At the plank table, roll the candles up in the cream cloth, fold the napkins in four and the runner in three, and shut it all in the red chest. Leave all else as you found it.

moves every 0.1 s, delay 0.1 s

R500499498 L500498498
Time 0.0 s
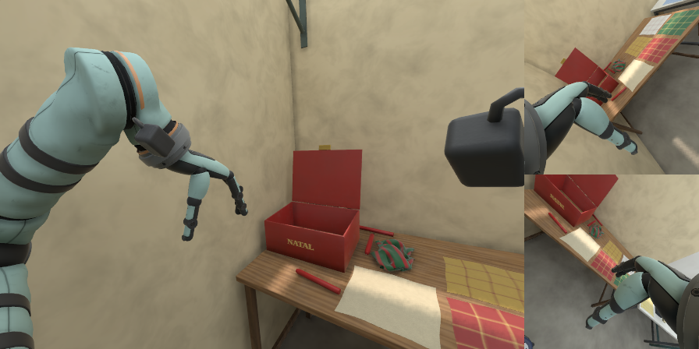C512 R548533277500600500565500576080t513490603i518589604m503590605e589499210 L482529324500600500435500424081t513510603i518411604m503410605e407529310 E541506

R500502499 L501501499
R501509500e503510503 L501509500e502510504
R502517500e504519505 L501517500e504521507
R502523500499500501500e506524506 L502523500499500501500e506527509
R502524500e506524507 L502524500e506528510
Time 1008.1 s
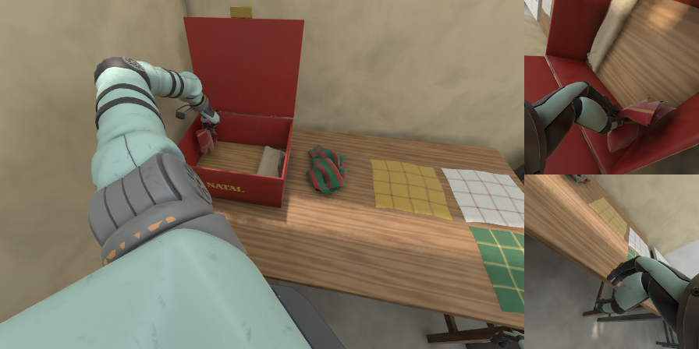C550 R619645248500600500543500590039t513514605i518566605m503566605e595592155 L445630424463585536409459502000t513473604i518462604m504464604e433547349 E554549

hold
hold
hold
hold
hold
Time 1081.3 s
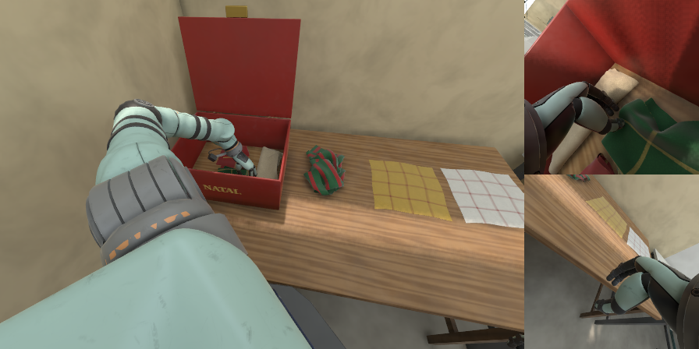C550 R627644247500600500538500593039t513513604i518565606m503566606e597590156 L479654381484599498407486533013t513473605i518448605m504448605e432561347 E554549

L490474505504501512500t500495500i500506500m500505500
L491478505503500510500t500495500i500506500m500505500
L492483504502500507500t500495500i500506500m500505500
L495489502501501504500t500495500m500505500
Lt500498499i499503499m500501500
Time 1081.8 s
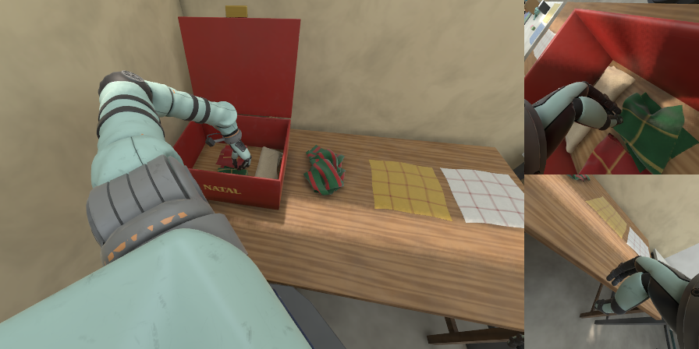C550 R627644247500600500538500593039t513513604i518565606m503566606e596590156 L474643384467594503411468532000t513467605i518456606m504455605e432550348 E554549

Lt500493498i499506498m500502499
L500498499i499504498m500502499
Lt501494499i500503499
Lm500501500
Li500502499
Lt501496498i500501499
L501498499t501496499
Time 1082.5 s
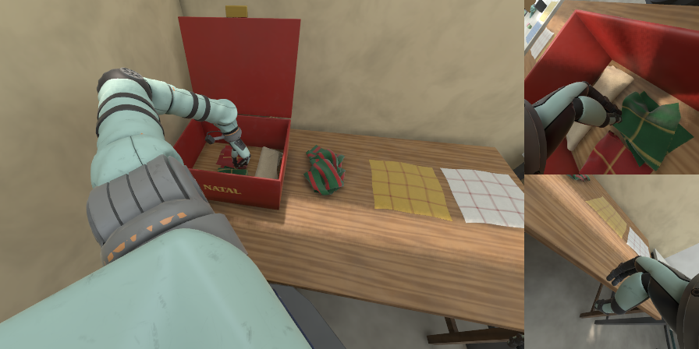C550 R627644247500600500538500593039t513513604i518565606m503566606e596590156 L474643384467594503411467533000t512466605i518459605m503458605e432550348 E554549

hold
Lt501495499m500501500
Lt501496499
Li500499500
hold
hold
hold
hold
Lt501497499
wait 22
Lt500496499
hold
hold
hold
hold
hold
hold
hold
hold
hold
hold
hold
hold
hold
hold
hold
Lt501497499
hold
hold
hold
Lt501496499i500501500
hold
hold
Li500502499
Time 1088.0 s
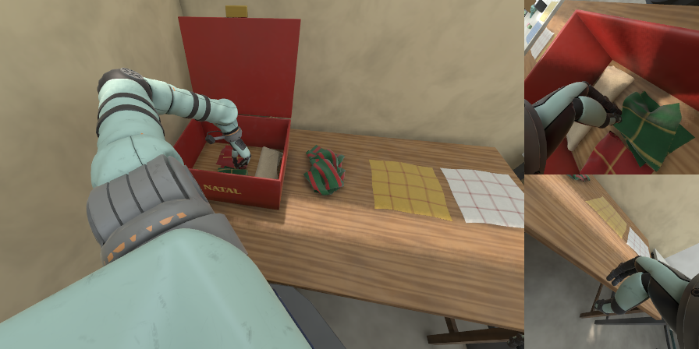C550 R627644247500600500538500593039t513513604i518565606m503566606e596590156 L474643384467594503411467533000t512465605i518457606m503458605e432551348 E554549

hold
Lt501496499i500503499
Lt501495498
Li499503499
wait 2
L496500496497500501500m500501499
L491501492493499501500
L486502489490499502500
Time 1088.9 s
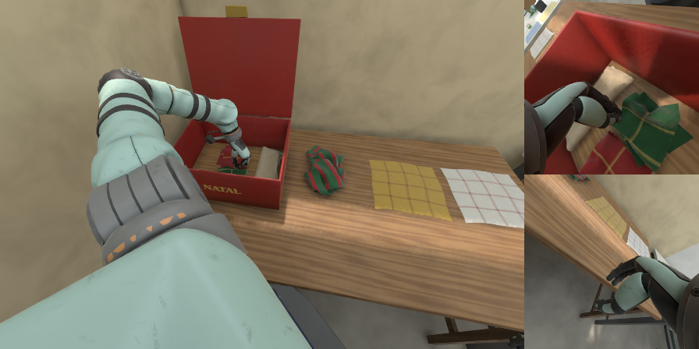C550 R627644247500600500538500593039t513513604i518565606m503566606e596590156 L473643383466594500412468534000t512464604i518457606m503458605e432551348 E554549

L483504486488499502500
L482505484486499502500
L482504485486499503500
L482504485486499503500
L482504485486499503500
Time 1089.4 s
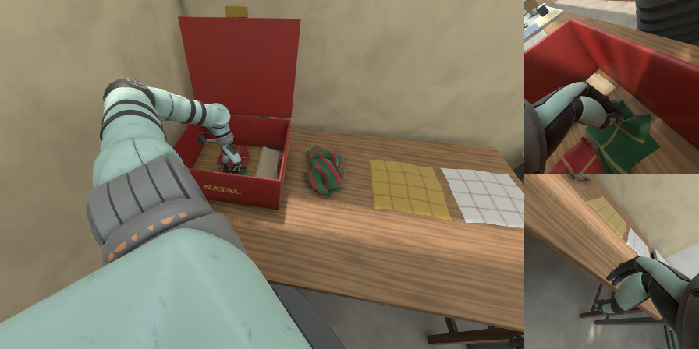C550 R627644247500600500538500593039t513513604i518565606m503566606e597590156 L464646375462590476412473539000t512464604i518457606m503458605e433557348 E554549

L484507485487499503500
L485510486488499502500i500503499e502522496
L490515489492499502500e502527495
L495520492e502527494
L499519495e503523495
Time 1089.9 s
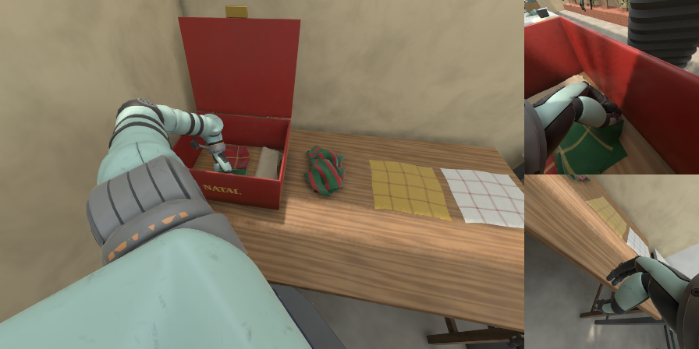C550 R627644247500600500538500593039t513513604i518565606m503566606e597590156 L456653368460581458412478542000t512464604i518457606m503458605e434570346 E554549

L500514497500500500500
L500507498
hold
hold
L500498499
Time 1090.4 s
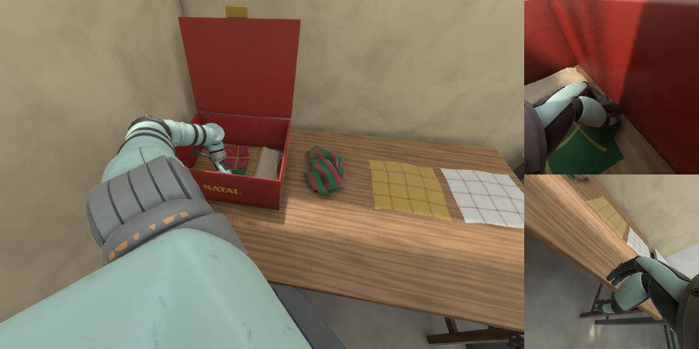C550 R627644247500600500538500593039t513513604i518565606m503566606e597590156 L456659367459581458412478542000t512464604i518457606m503458605e435575345 E554549

hold
L500500499
L500501500
L500502500e501508497
L500503500e501510496
L500503500i499506498
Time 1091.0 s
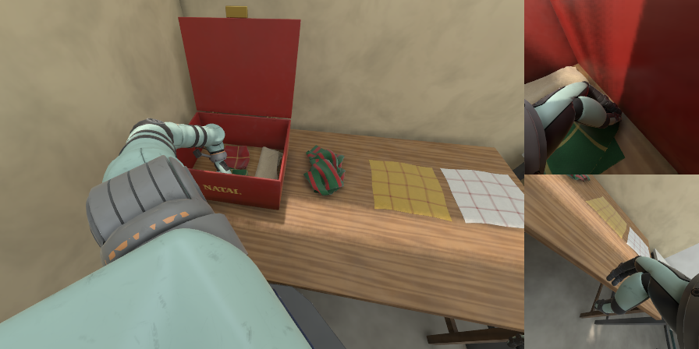C550 R627644247500600500538500593039t513513604i518565606m503566606e596590156 L456660368459581458412478542000t512464604i518457606m503458605e436577344 E554549

L501502500t501492497i499508497m500503499
L500501499t502488496i498511496
hold
hold
hold
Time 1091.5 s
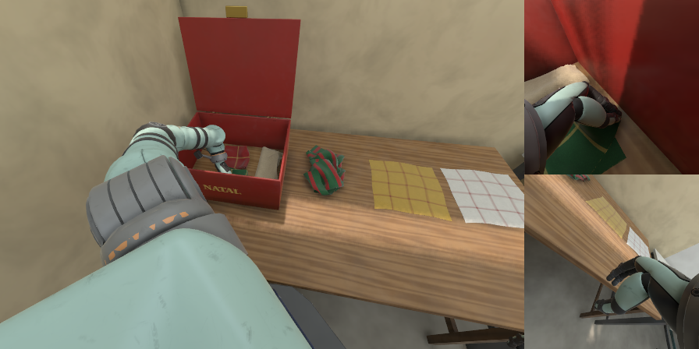C550 R627644247500600500538500593039t513513604i518565606m503566606e596590156 L456661368459581458412478542000t511465604i517460605m503460604e436579344 E554549

Lt503488496
hold
L496499500500500499500
L493500502
L492500502e501507498
L492500502e501507497
L492500502e501504499
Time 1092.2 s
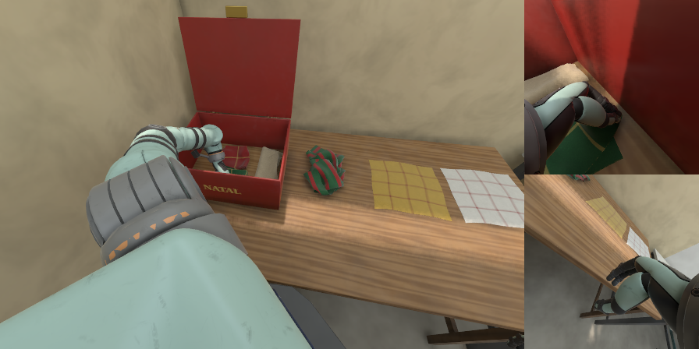C550 R627644247500600500538500593039t513513604i518565606m503566606e596590156 L453661370460581458412479542000t510465605i517460605m503460604e436580344 E554549

L492500502e502503500
L492500502e502504499
L492499502e502504499
L492499501e502504499
L492500502e503504499
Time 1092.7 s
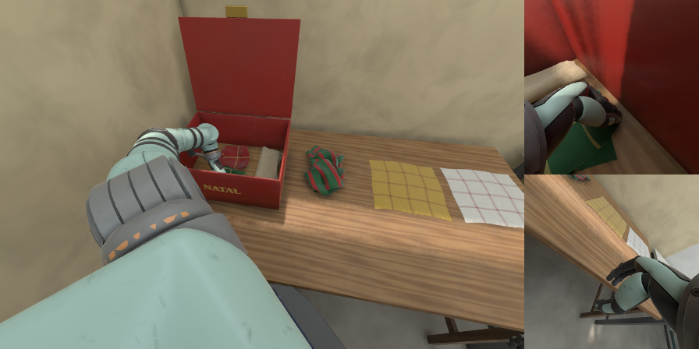C550 R627644247500600500538500593039t513513604i518565606m503566606e596590156 L450661371460581458412479542000t510465605i517460605m503460604e437582343 E554549

L492500502e503504500
L493500501e503503500
L493499502e504504500
L492499502
hold
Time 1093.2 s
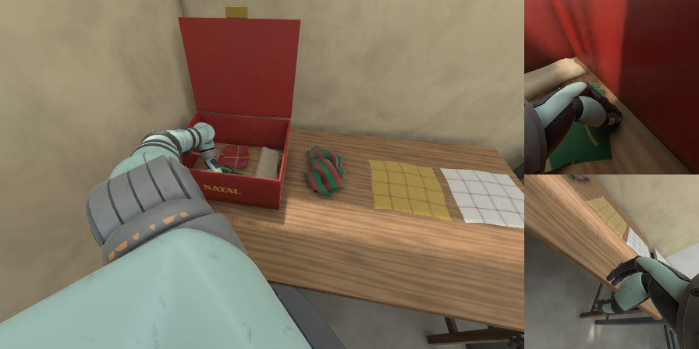C550 R627644247500600500538500593039t513513604i518565606m503566606e596590156 L446661373460581458412479542000t510465605i517460605m503460604e439584343 E554549

hold
hold
hold
L499500499
hold
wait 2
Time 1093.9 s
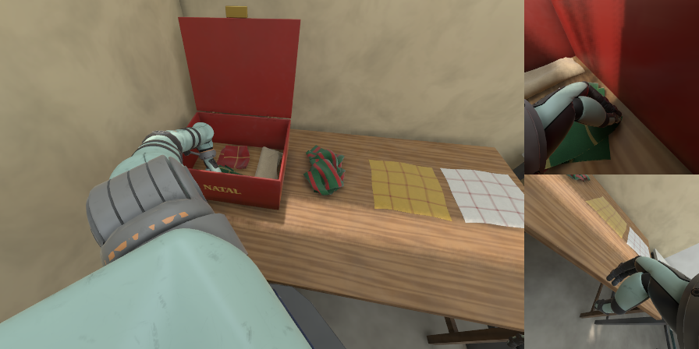C550 R627644247500600500538500593039t513513604i518565606m503566606e596590156 L445661373460581458412479542000t510465605i517460605m503460604e439584343 E554549

hold
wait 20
L499491501
L501483503
L506479504503500500500
L512477506507500500500
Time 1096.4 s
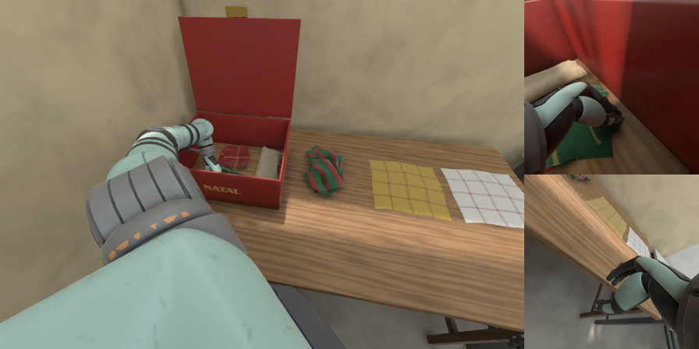C550 R627644247500600500538500593039t513513604i518565606m503566606e597590156 L447656374460582459412478542000t510464604i517460605m503459605e435579343 E554549

L518479506511500500500
L522482507513500500500t503496499i501500500m501500500
L524484508514500500500t502498499i501499500m500499500
L524485508514500500500t502498499i501499500
L523485508514500499500
